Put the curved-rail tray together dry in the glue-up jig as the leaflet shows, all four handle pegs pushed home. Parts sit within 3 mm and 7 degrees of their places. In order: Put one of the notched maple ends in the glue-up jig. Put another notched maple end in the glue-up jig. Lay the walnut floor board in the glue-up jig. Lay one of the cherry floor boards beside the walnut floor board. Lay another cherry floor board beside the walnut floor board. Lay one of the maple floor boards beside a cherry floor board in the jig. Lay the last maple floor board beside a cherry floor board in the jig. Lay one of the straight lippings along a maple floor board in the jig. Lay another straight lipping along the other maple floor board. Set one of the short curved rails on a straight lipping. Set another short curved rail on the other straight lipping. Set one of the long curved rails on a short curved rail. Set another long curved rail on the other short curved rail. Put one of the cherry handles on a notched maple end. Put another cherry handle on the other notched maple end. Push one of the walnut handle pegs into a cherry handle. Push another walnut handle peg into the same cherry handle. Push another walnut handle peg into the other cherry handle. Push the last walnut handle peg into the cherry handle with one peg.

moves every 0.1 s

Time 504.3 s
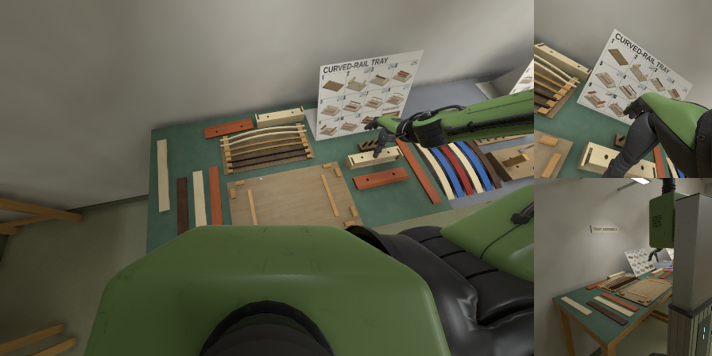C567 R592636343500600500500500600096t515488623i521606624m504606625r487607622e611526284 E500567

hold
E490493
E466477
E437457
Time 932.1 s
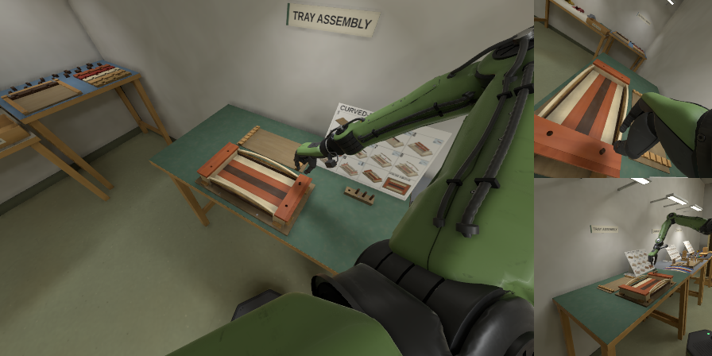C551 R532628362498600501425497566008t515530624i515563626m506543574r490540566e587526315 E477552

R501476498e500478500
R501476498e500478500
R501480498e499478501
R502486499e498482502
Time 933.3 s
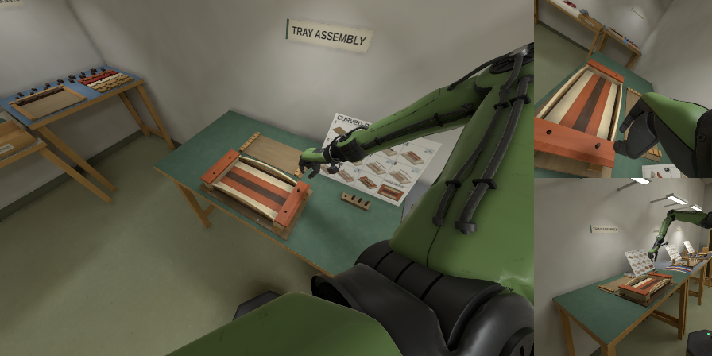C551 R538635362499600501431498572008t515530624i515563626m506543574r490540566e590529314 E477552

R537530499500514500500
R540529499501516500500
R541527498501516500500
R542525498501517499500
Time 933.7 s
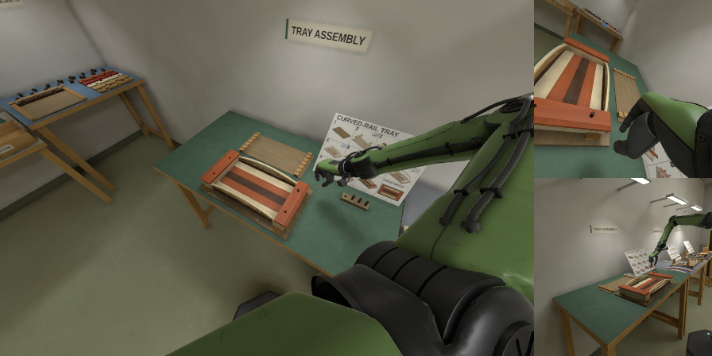C551 R554646361498600502447497585008t515530624i515563626m506543574r490540566e600542307 E477552

R543524498500517499500
R543522498500517500500
R543519499501517500500
R543517498501517500500
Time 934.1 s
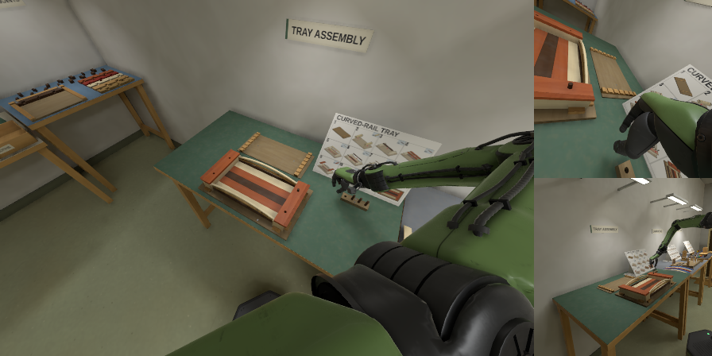C551 R575656361499600503473496596008t515530624i515563626m506543574r490540566e608552298 E477552

R544516498500517500500
R544514498500517499500
R541511498500517499500
R531508498501513500500
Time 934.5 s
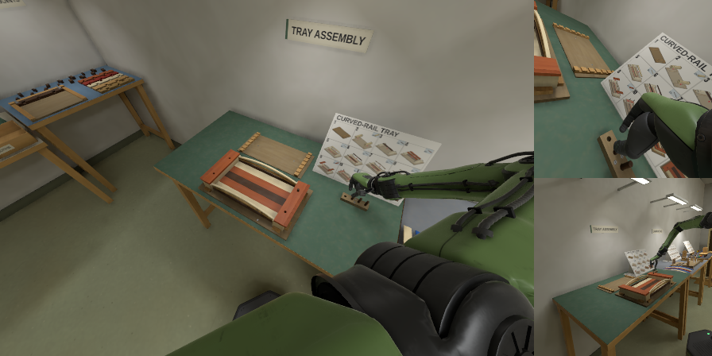C551 R593662360500600504498496600008t515530624i515563626m506543574r490540566e611557292 E477552

R519504499501508500500
R509501500
R502500501500501499500
R499500500
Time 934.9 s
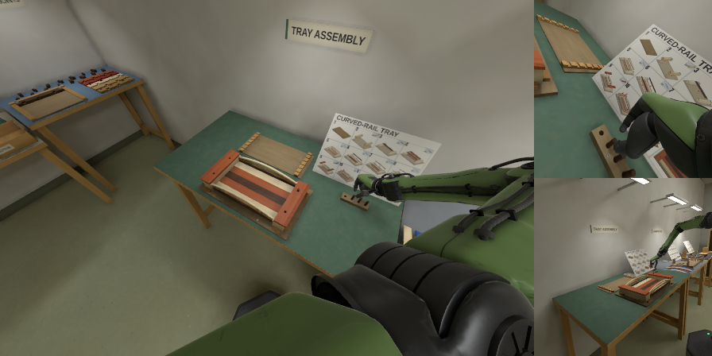C551 R597663360500600504503496600008t515530624i515563626m506543574r490540566e612559290 E477552

hold
hold
R500505500e500504501
R500512500e500511501
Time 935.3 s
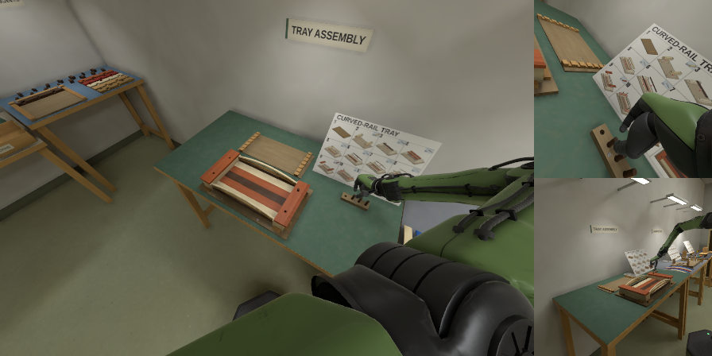C551 R597663360501600504503496600008t515530624i515563626m506543574r490540566e612559290 E477551

R500516501e500515501
R499513501e500513501
hold
hold
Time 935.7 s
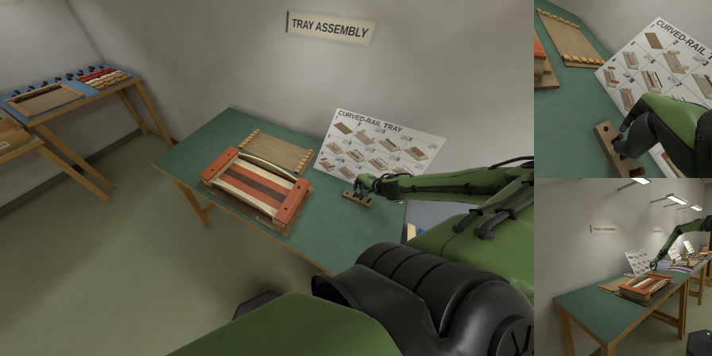C551 R596663360500600504503496600008t515530624i515563626m506543574r490540566e612559290 E477552

R500499499
hold
hold
Rt500505500i500494500
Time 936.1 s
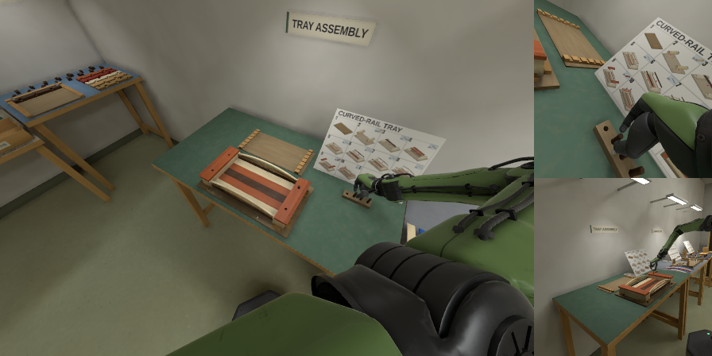C551 R597663360501600504502496600008t515530624i515563626m506543574r490540566e612559290 E477552

hold
Rt500505500i501494500
Rt500505500i501494500
Rt500501500i500497500
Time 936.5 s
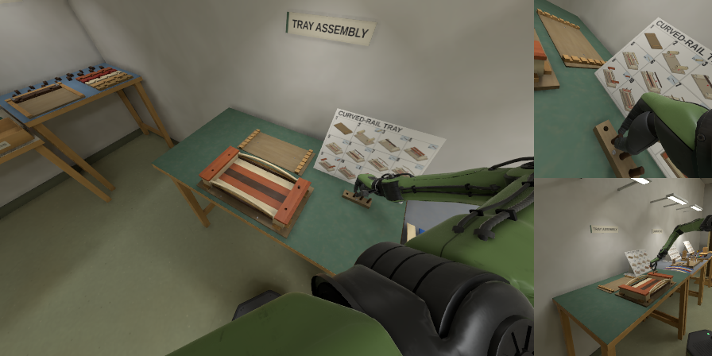C551 R597663360501600504503496600000t515535625i516557627m506543574r490540566e612559290 E477552

Rt501506498i501493497m500500499r500500499
Rt501511496i502488495m500500497r500500497
Rt502515495i503486494
Rm500500497r500500497
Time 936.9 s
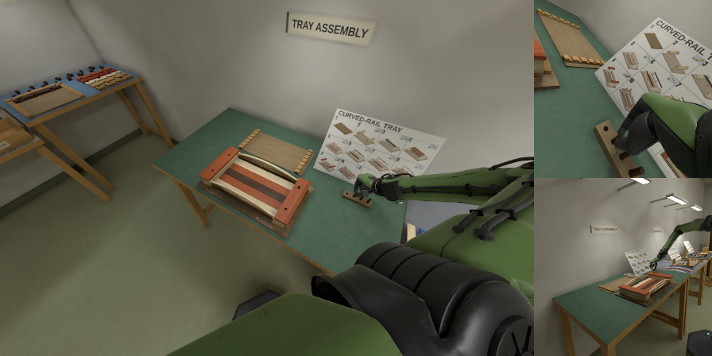C551 R597663360501600504502496600000t515536624i517556625m506543571r490540563e612559290 E477552

Ri502486495m500500497r500500497
Rt502515495m500500497
Rm500500497r500500497
hold
Rm500500498r500498499
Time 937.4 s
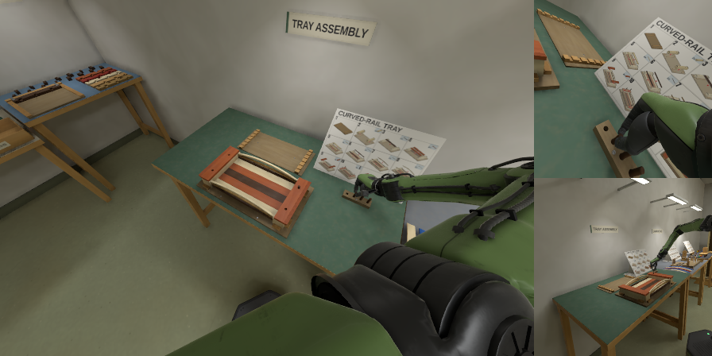C551 R597663360501600504502496600000t515536624i516556626m507544567r490540559e612559290 E477552

Rm500500498
Rr500498500
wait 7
R500499500
R500494500e500494501
R499486500e500485501
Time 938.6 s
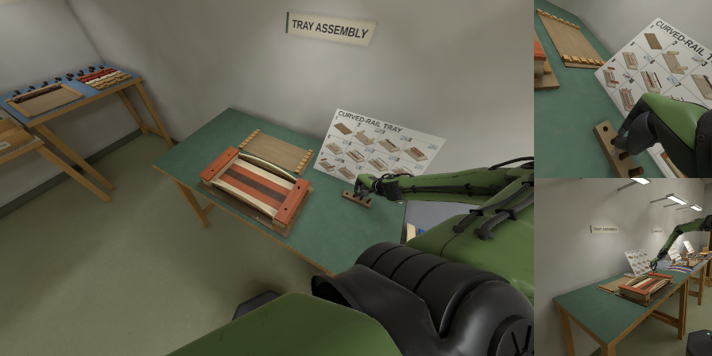C551 R597663360500600504503496600000t515536624i516556626m507544565r490538559e612558290 E477552

R499478499e499479502
R500474499e499476502
R500473499e499476502
R500475498e500477501
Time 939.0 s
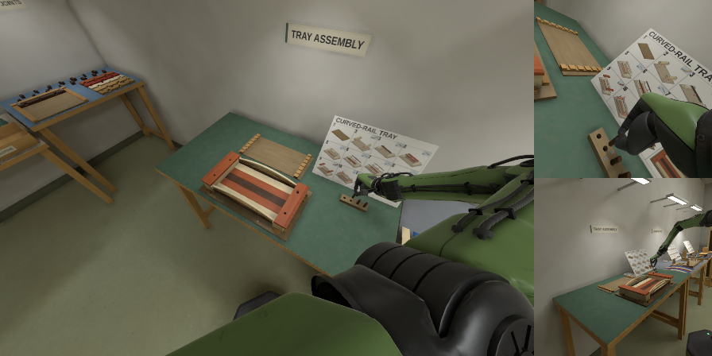C551 R596663360501600504503496600000t515536624i516556626m507544565r490538559e612558291 E477552

R500481498e501481498
R501490498e501490498
hold
hold
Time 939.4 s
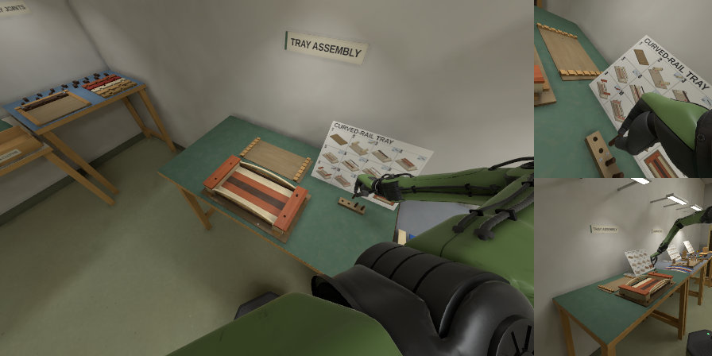C551 R597663360501600504502496600000t515536624i516556626m507544565r490538559e612559291 E477551

hold
hold
R488500497500495500500
R476499493500490500500
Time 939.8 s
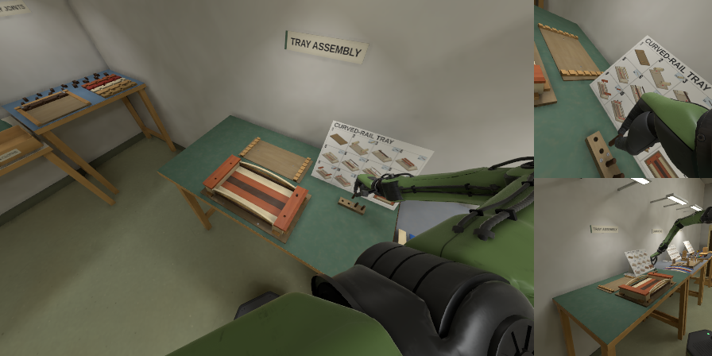C551 R596663360501600504502496600000t515536624i516556626m507544565r490538559e612559290 E477552

R468499491500487500500
R464498490499484500500
R462496490499483500500
R461493490500483500500
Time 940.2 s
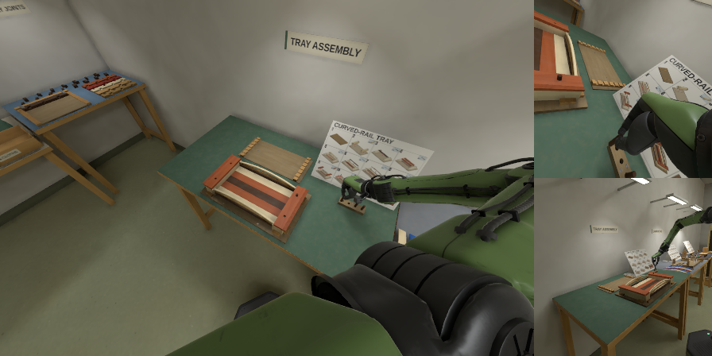C551 R580662355500600503478497597000t515536624i516556626m507544565r490538559e612559290 E477552

R461492489500483500500
R462490488500483500500
R462488489499483500500
R462486489499484500500
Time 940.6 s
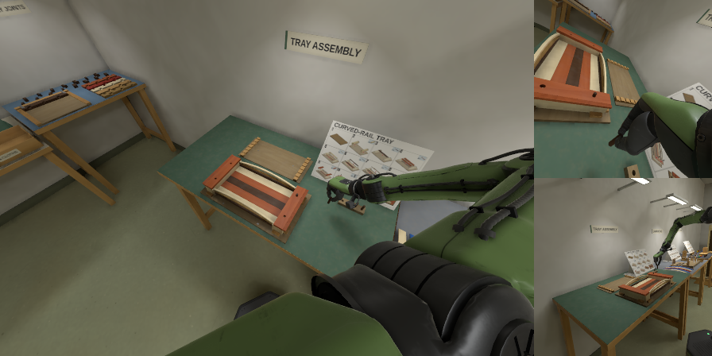C551 R563658350500600503454497589000t515536624i516556626m507544565r490538559e610555294 E477552

R461485489499484500500
R461483489500483500500
R462481489500483501500
R462478489499483501500
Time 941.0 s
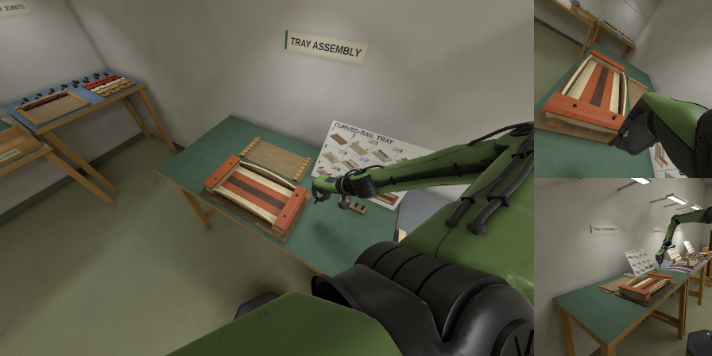C551 R549652346500600503436498577000t515536624i516556626m507544565r490538559e605548302 E477552

R462476489499483500500
R462474489499483500500
R462472490500484500500
R464469490500485500500
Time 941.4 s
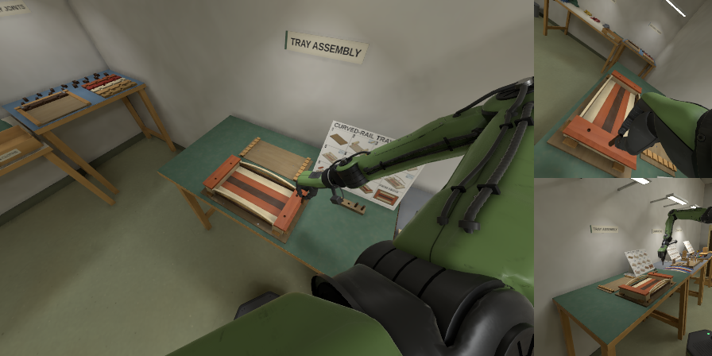C551 R532642341499600501419499558000t515536624i516556626m507544565r490538559e596536311 E477552

R466467490499485500500
R470466491499486500500
R478473493500490500500
R488482495500495501500
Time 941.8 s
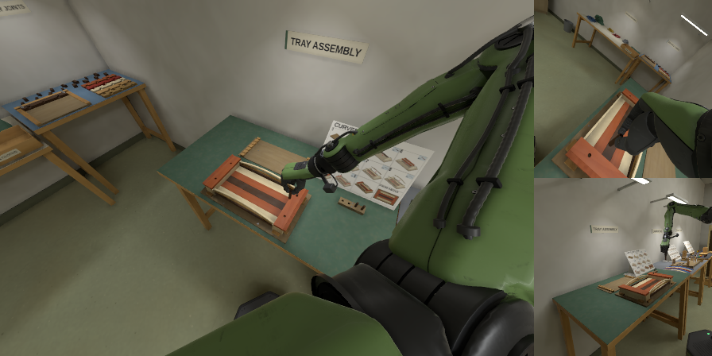C551 R519627337500600500408500539000t515536624i516556626m507544565r490538559e584521315 E477552

R496492498500498501500
R500498499
R500500500
hold
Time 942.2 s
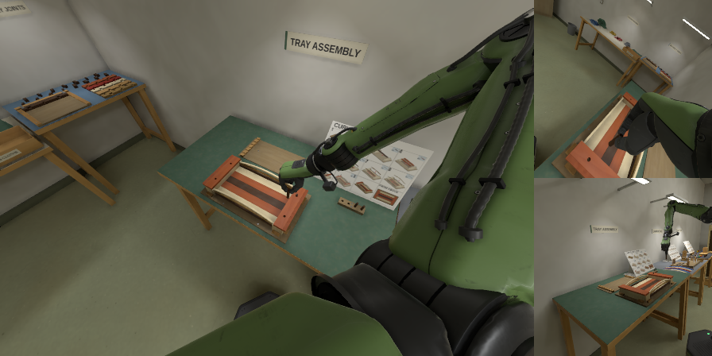C551 R516625336499600501407499537000t515536624i516556626m507544565r490538559e583520315 E477552

hold
R499504500e499504500
R500510500e499510500
R500516501e499516500
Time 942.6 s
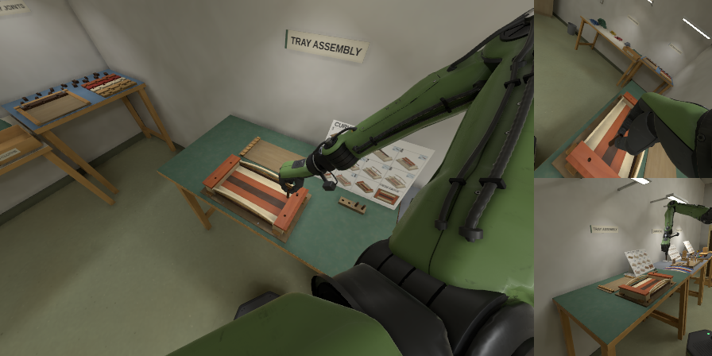C551 R517624336499600501407499537000t515536624i516556626m507544565r490538559e584520315 E477552

R500521501e500520500
R499526500e500524501
R499529500e501526501
R499526500e501524501
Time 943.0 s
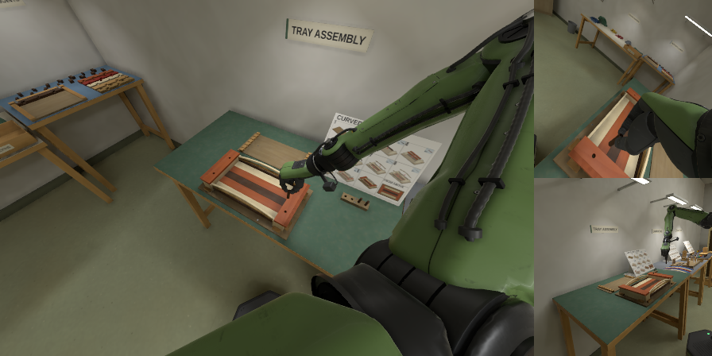C551 R517625336499600500407499537000t515536624i516556626m507544565r490538559e584520315 E477552

R498524501e500522500
R497524501e500522500
R497524500e499522500
R497524500e499522500
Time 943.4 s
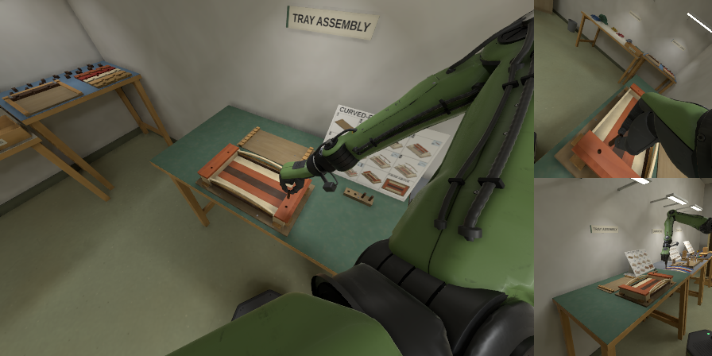C551 R517625336499600500407499537000t515536624i516556626m507544565r490538559e584520315 E477552

R497524501e500522500
R498524501e500522500
R498524501e500522500
R497521501e499520500
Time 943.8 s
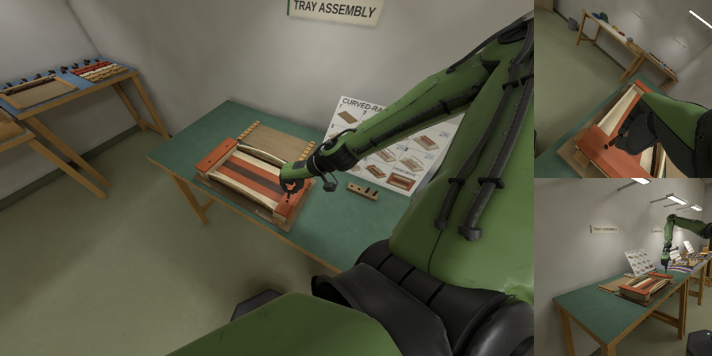C551 R517625336499600500407499537000t515536624i516556626m507544565r490538559e584520315 E477552

R497516501e498516500
R498509500
hold
hold
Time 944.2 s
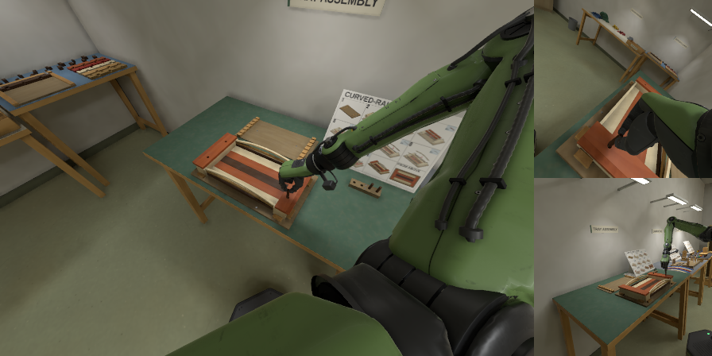C551 R516624336499600500407499537000t515536624i516556626m507544565r490538559e584519315 E477552

R501501500500500501500
R502502500
R502502500500500501500
R501502500500500501500
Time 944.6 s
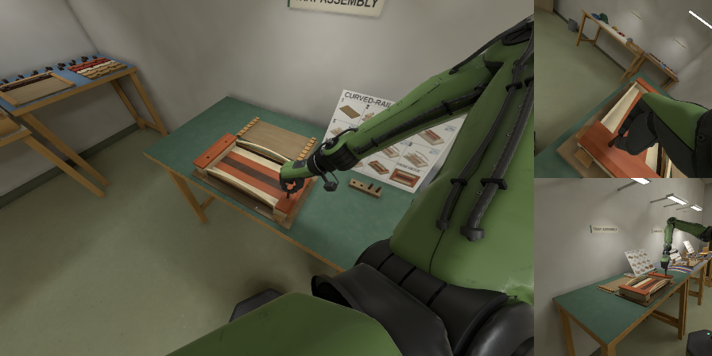C551 R517625336498600500407498537000t515536624i516556626m507544565r490538559e585521315 E477552

hold
hold
hold
R499499501501500500500
R499498501
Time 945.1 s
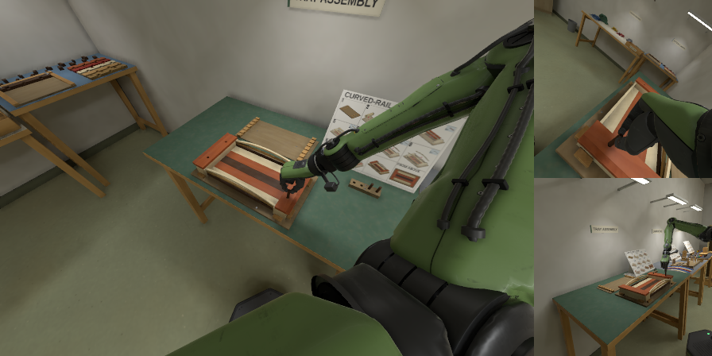C551 R517625337497600501407497537000t515536624i516556626m507544565r490538559e586522314 E477552

R499498500501500501500
R499499500
hold
hold
hold
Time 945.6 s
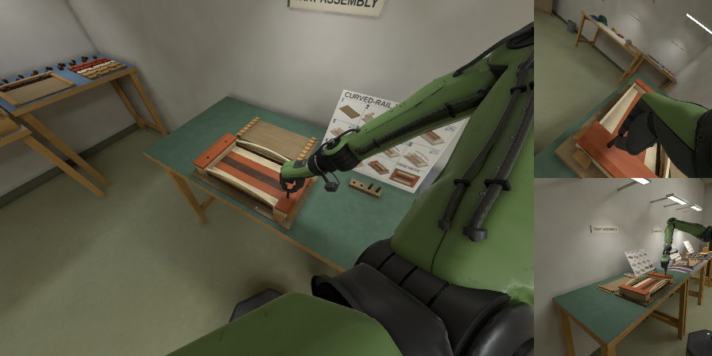C551 R517625337496600502407496537000t515536624i516556626m507544565r490538559e587522314 E477552

R500501500500500499500
R500501499
hold
hold
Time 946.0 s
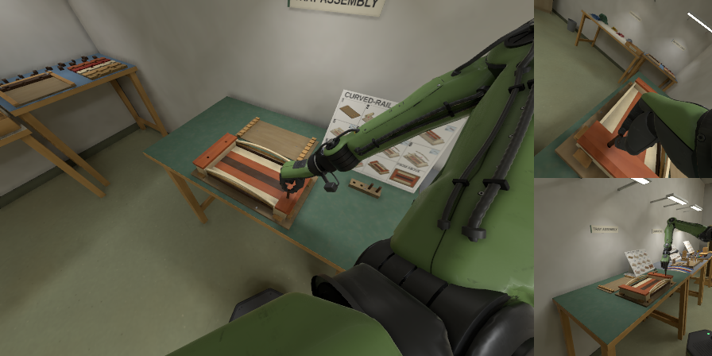C551 R517625337497600502407497537000t515536624i516556626m507544565r490538559e586521314 E477552

hold
R500502500
R500504500
R500504500
hold
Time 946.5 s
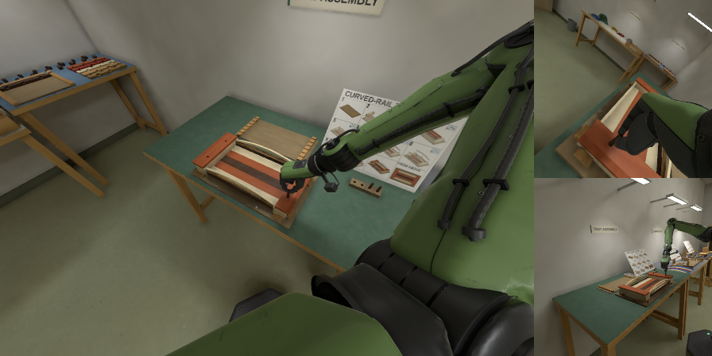C551 R517625337497600502407497537000t515536624i516556626m507544565r490538559e586522314 E477552

hold
hold
R499503500e500503500
R499510500e500510500
R500516500e500516500
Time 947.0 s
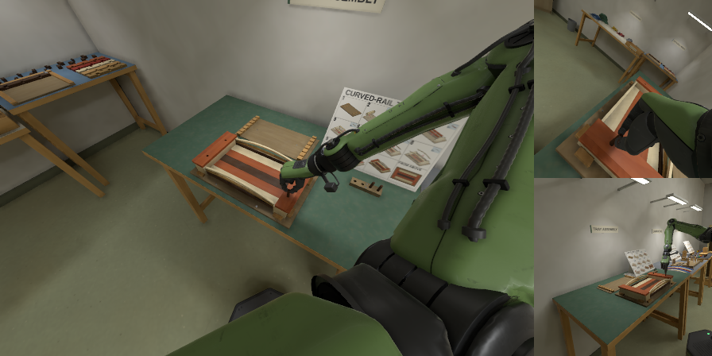C551 R517625337497600502407497537000t515536624i516556626m507544565r490538559e586522314 E477551

R500518500e500518500
R500514500e500514500
R499506500
hold
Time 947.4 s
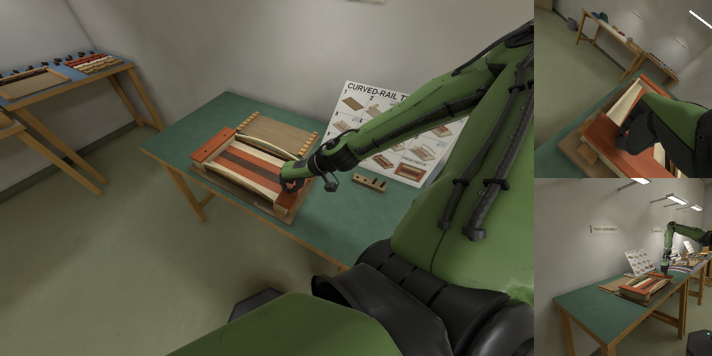C551 R517625337497600502407497537000t515536624i516556626m507544565r490538559e586521314 E477552

hold
hold
Rt502514495i502487495
Rt501507498i501494498
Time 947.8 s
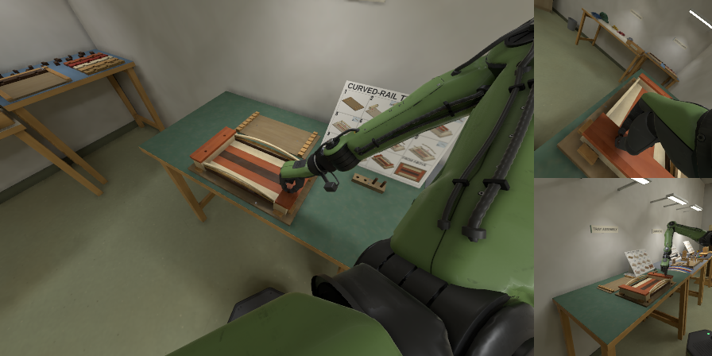C551 R517625337497600502407497537000t515536624i516556626m507544565r490538559e586521314 E477552

Rt500499500i500501500
Rt500498500i500501500
Rt500497500i500502500
Rt500497500i499503500
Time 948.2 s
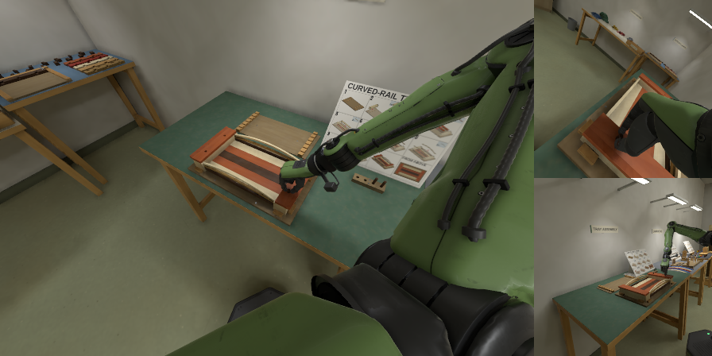C551 R517625337497600502407497537002t515534624i516558626m507544565r490538559e586521314 E477552

Rt500495500i499506500m500500502r500501502
Rt500497500m500498504r500501504
Rm500498504r500501504
Rm500499504r500501504
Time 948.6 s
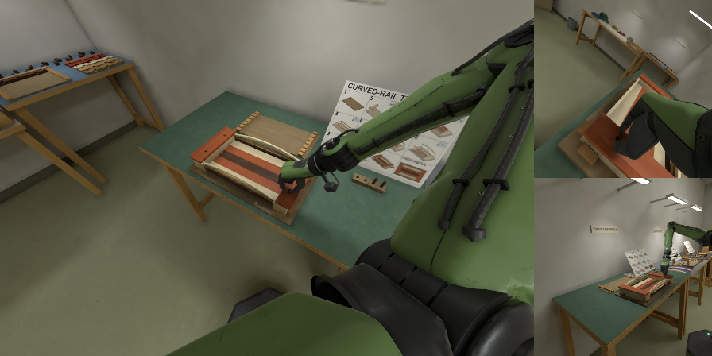C551 R517625337497600502407497537007t514530624i515563626m507542569r490539562e586521314 E477552

Rr500501503
Rm500500502
Rm500501502r500501501
Rr500501501
hold
Rm499501501
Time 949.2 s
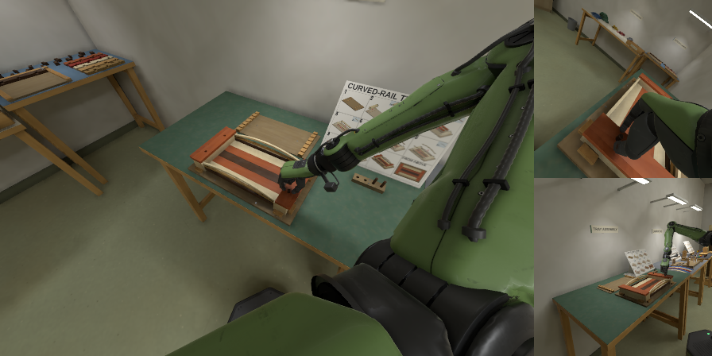C551 R517625337497600502407497537008t515530624i515564626m507543573r490540566e586521314 E477552

R500499500m499501501
R500494500e500494500
R500487500m500500501e500487500
R500481499e500481500
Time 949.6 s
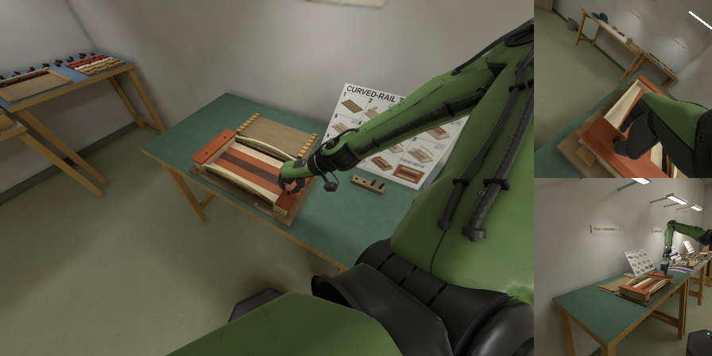C551 R517625337497600502407497537009t515530624i515564626m506543574r490540566e586521314 E477552

R500476499e500477500
R500472499e499475499
R501473500e499475500
R502475499e499477500
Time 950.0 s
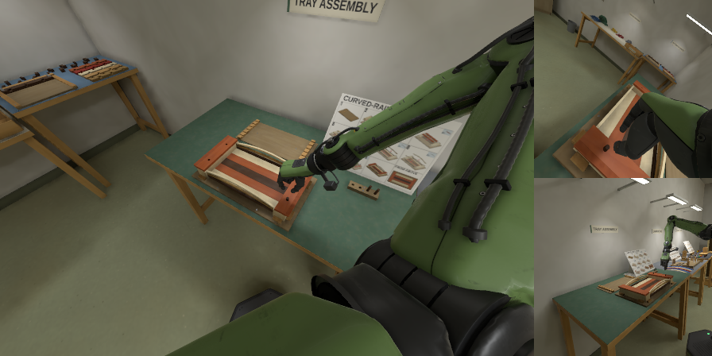C551 R516624337497600502407496537009t515530624i515564626m506543574r490540566e586521314 E477552

R502476499e500478500
R502475499e500477500
R502476499e500478500
R502476499e500478500
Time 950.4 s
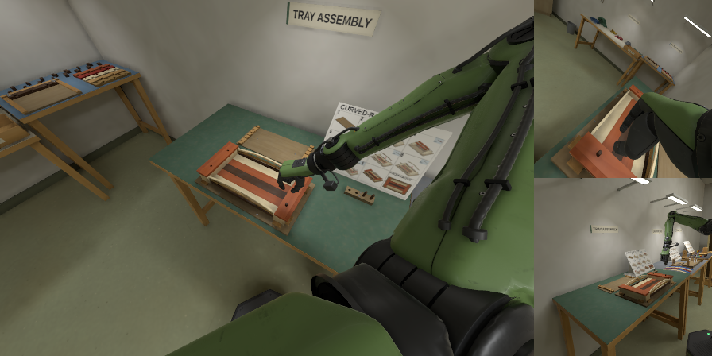C551 R516624337497600502407496537009t515530624i515564626m506543574r490540566e586522314 E477552

R502477499e500478500
R502476499e500478500
R502476499e500478500
R502476499e500478500
